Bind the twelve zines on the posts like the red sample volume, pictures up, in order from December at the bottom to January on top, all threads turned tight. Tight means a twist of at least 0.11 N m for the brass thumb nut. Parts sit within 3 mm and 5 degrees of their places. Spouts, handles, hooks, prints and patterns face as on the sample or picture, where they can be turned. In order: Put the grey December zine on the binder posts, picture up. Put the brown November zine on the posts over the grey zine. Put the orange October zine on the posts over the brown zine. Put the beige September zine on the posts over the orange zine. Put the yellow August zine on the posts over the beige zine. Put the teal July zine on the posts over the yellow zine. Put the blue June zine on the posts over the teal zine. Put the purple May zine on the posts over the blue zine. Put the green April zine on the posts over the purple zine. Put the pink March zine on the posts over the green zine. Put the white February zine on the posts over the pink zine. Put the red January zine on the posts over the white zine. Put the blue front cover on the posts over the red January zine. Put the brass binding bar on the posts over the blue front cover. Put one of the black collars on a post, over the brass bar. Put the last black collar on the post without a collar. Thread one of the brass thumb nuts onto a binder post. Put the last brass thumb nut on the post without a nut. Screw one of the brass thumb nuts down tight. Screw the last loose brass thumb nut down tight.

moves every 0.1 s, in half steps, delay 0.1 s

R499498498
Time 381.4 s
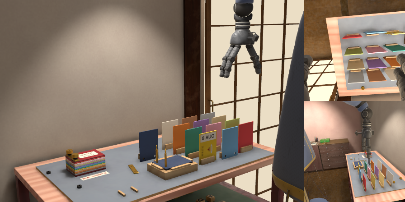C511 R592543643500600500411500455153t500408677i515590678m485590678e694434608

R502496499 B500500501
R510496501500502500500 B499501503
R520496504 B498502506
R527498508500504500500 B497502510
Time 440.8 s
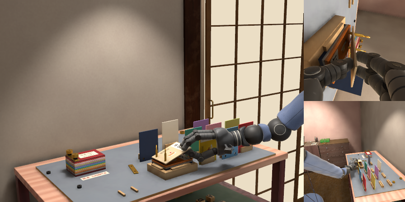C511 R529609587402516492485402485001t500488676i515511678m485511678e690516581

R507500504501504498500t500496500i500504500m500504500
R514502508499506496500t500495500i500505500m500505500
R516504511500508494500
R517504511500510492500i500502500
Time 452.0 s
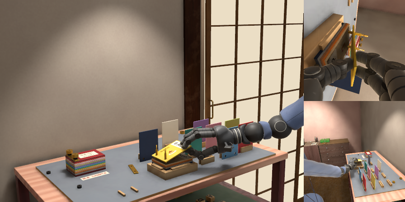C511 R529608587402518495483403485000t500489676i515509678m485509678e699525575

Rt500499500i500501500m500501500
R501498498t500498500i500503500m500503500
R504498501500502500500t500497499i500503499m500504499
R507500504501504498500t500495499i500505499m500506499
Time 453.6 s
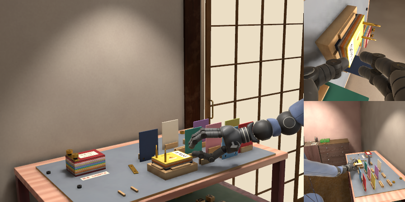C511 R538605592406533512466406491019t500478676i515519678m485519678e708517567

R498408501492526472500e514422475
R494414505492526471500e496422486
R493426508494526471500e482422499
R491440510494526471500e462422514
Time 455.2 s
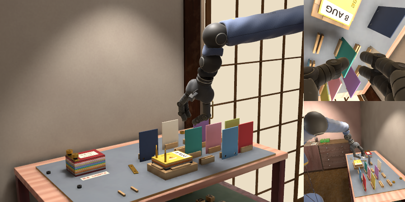C511 R534584607483588544423460551019t500478676i515519678m485520678e651488593

R501498504499510489500e460510515
R501498502498508491500e461484505
R499500504498508491500e461468499
R497500503498508491500e459464496
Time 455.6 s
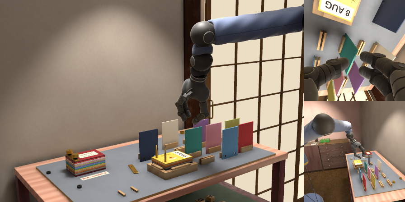C511 R534584609492590543424466556019t500478676i515519678m485520678e643486595

R496498505498508491500e460462494
R498496508497508489500e458458494
R500496508497510489500e454460493
R498496508497510489500e452460492
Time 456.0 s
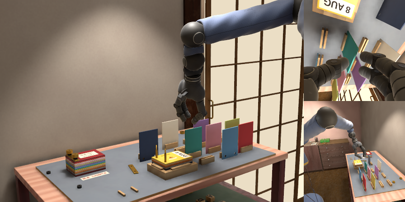C511 R534584611502591542426473561019t500478676i515519678m485520678e633476594

R498496506497510489500e448468493
R498496508497512489500e446468492
R497498510498514487500e438466490
R497498512496514484500e426454482
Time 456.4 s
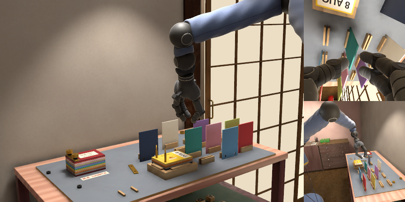C511 R533584613514591539429481568019t500478676i515519678m485520678e621467591

R496498513496514484500e418446474
R496502513496516484500e409446469
R497512512495516482500e399454468
R497520512495516482500e389464467
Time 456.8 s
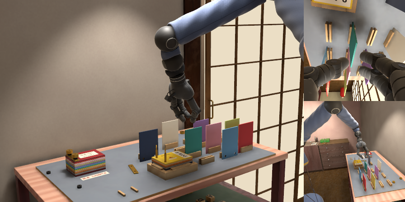C511 R533586616530589534436492576019t500478676i515519678m485520678e601455584

R497524510496516484500e395474469
R498526506498514487500e407482470
R501518502498508493500e437494481
hold
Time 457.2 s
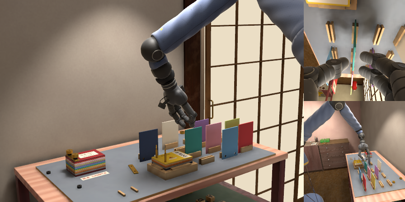C511 R532591618542586529443500582019t500478676i515519678m485520678e582450578

hold
hold
R501496498
hold
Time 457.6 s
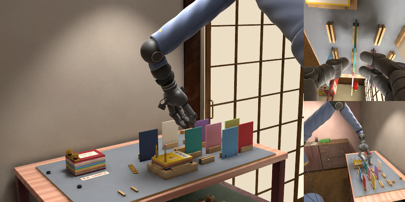C511 R532591618541587528443500582019t500478676i515519678m485520678e583450578

R501500498
R501508498e480504496
R501520496e467502490
R501530496e461504490
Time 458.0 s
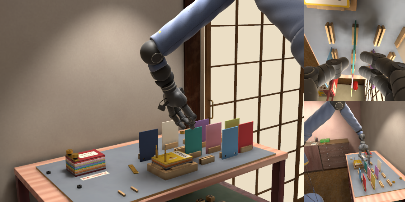C511 R532594618541587529443500582019t500478676i515519678m485520678e580449576

R503536497t500504500i500495500m500496500e468516501
R502532499e480524511
R502524499t500504500i500495500m500496500
Rt500504500i500494500m500496500
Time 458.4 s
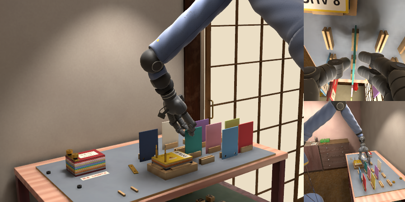C511 R532601618541587528443500582011t500482676i515515678m485516678e576452577

Rt500504500i500495500m500496500
R501496496t500504500i500494499m500496500
Rt500504500i500495499m500495500
Rt500504500i500496500
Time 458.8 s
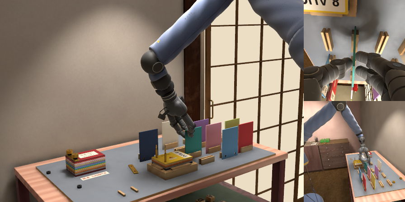C511 R532601618541587529443500582002t500486677i515510678m485512678e576452577

R503492497t500499500i500499500m500495500
R503478497t500505498i500496498m500497499
R503458497t500514493i500489494m500490495
R501432496503496505500t500523489i500484492m500486493
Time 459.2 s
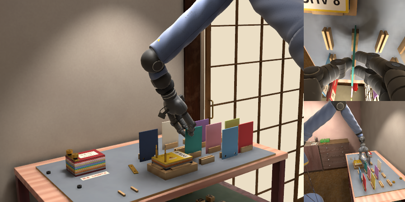C511 R532596618541587529443500582000t500487676i515508677m485509678e578450576

R501416496503490509500t500523488i500483492m500485492e552452480
R503412497504486516500t500522489e567442472
R506416495503486518500t500521489m500484492e580448476
R506422495503484520500e594462486
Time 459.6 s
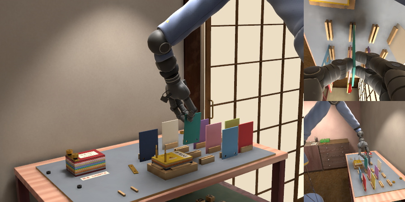C511 R532581617529590534437492577000t500488676i515508677m485509677e593437570

R504432495504484520500e600476492
R502438492506482523500e596472480
R503450488505482525500e587464467
R503462484505480526500e594478478
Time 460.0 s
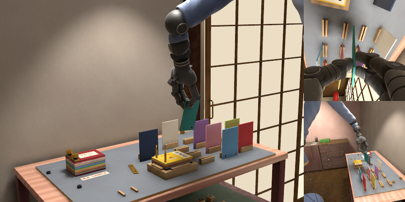C511 R532568617510591539430478568000t500488676i515508677m485509677e614429565

R504480480505478526500e608508501
R504500478506476529500e618534518
R504512478506476529500e617546522
R503514476506478529500e613552521
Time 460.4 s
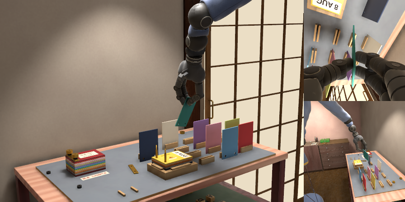C511 R532568613485589543425461554000t500488676i515508677m485509677e637433565

R502512473506478529500e610556516
R500512471506478529500e609558514
R502512473506476529500e608564509
R503514476506476529500e607564505
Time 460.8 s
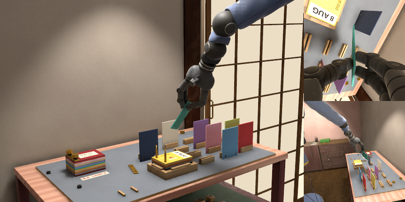C511 R531571608460582542427444540000t500488676i515508677m485509677e659444567

R502514478505478531500
R502514478505478531500
R503516476505476531500
R502516478505474531500
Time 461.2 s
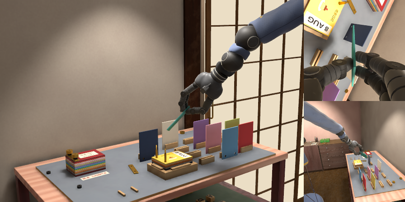C511 R531575603435567535437426524000t500488676i515508677m485509677e679458567

R502514478505474531500
R502516478506476529500
R501516477506476529500e541562504
R500518479505476531500e526554510
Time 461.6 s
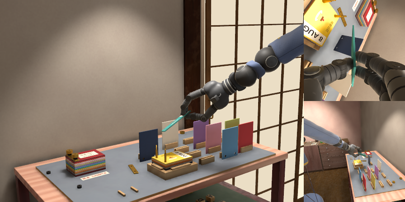C511 R530578598419552526449415512000t500488676i515508677m485509677e691472567

R500518479505476531500e518560516
R500518479507476531500
R498520479507476531500
R498526479505476531500
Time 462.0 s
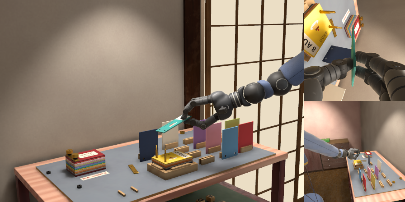C511 R530582594406532513468405501000t500488676i515508677m485509677e695485570

R497538476505476531500
R497554476506476529500
R496562480505478526500
R496554484504484520500
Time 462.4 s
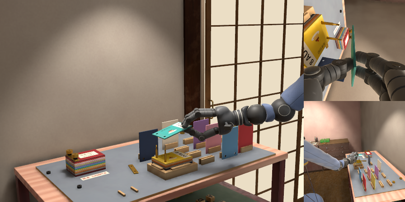C511 R529593589401510496491401493000t500488676i515508677m485509677e689501579

R498538487503490511500
R500516492501496504500
R499502496
hold
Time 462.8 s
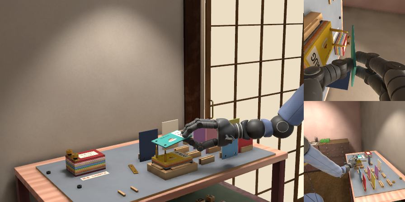C511 R529597588400506493494400492000t500488676i515508677m485509677e684506583

R500498500500500500500
hold
R501498498
R501500496
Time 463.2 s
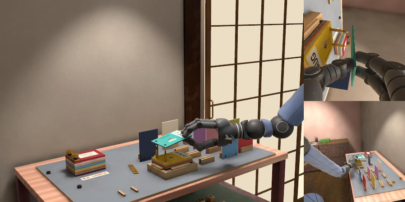C511 R529597588400506493494400492000t500488676i515508677m485509677e684506583

R501508496498500499500
R501514498
R499518498498502501500
R499522498
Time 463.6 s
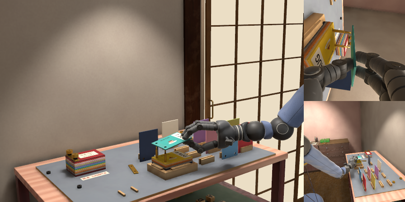C511 R529600588400506493494400493000t500488676i515508677m485509677e682508585

R499530498500500500500
R499530498504500495500e485514510
R497518495511500484500e506488495
R497504495515500479500
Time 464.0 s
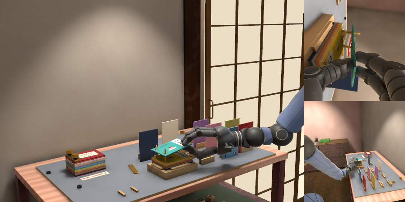C511 R529606588401511494490401490000t500488676i515509677m485509677e681509586

R497496495510500486500
hold
R499498498501500498500
hold
